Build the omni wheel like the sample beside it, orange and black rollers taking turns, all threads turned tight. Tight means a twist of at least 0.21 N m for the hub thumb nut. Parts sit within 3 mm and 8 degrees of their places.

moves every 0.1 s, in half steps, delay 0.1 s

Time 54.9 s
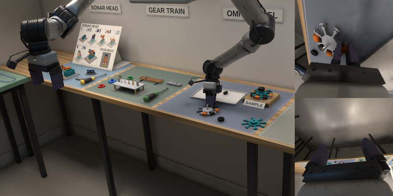C523 R407601533500600500422500562094e409566614 L554692655484593466541538583017e607597627

hold
L500500500500500500510
L500500500500500500507
hold
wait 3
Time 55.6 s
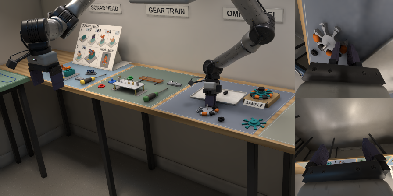C523 R407601533500600500422500562094e409566614 L554692655484593466541538583024e607597627

L500494500
L500484500
L502472501502496501510
L506464507505492503500
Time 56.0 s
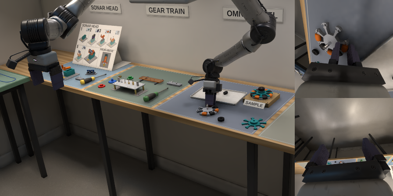C523 R407601533500600500422500562094e409566614 L554690655484593466541537583024e608597626

L510464514509482504500
L516468521511474503500
L520474528514468505500
L524480531516466504500
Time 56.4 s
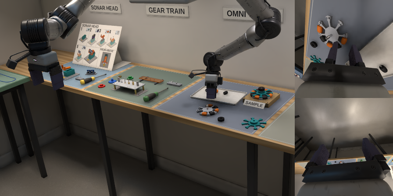C523 R407601533500600500422500562094e409566614 L558682659486595472524531592034e615591628

L525484533516464504500
L525488535516464504500
L526492537515466502500e512484513
L527494534513466503500e509486512
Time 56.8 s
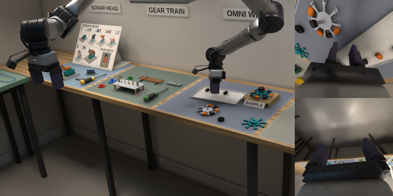C523 R407601533500600500422500562094e409566614 L563679666490597480498520598034e618587632

L528494536513464501500
L528496538515464500500
L528498538515464500500
L527498534512466499500
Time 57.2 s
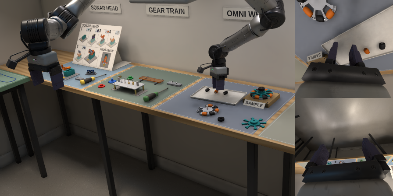C523 R407601533500600500422500562094e409566614 L568678673493599487475511596034e619584635

L528498536512466499500
L526500537512464499500
L528502536512464497500
L528502536511466495500
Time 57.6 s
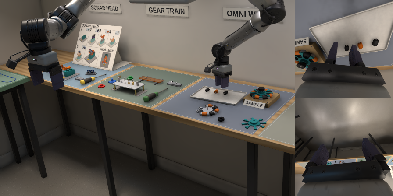C523 R407601533500600500422500562094e409566614 L574678681497600494450504587034e621580639

L525506533509470496500
L517510525506478499500
L510510514504488499500
hold
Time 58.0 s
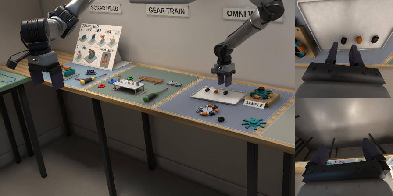C523 R407601533500600500422500562094e409566614 L579680687500600500434500575034e620578644

hold
L500500500
hold
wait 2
L500510500
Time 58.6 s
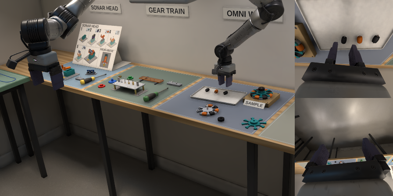C523 R407601533500600500422500562094e409566614 L579680687500600500434500575034e620578644

L500524500
L498540500e477526498
L500548500
L500542498
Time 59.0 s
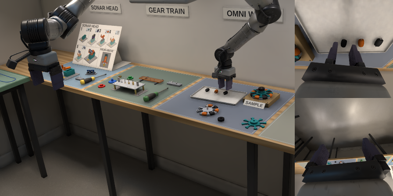C523 R407601533500600500422500562094e409566614 L579688687500600500434500575034e616583644

L500528500
hold
L502504500
hold
